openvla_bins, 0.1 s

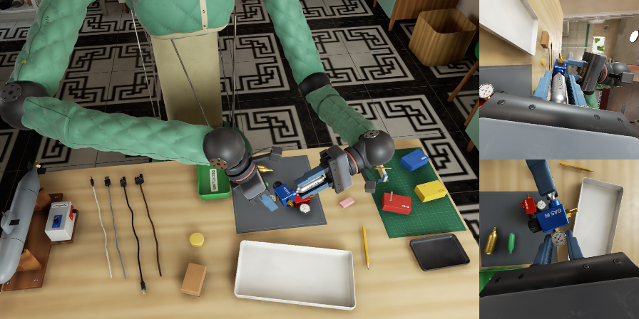R 73 99 951, 51 59 63, 25 60 -76, 27. L 151 69 951, -88 47 -8, -32 -71 -62, 31. Camera 920, -2 -65 -76

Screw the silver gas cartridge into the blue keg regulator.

128 128 128 128 128 128 1 128 128 128 156 112 132 84
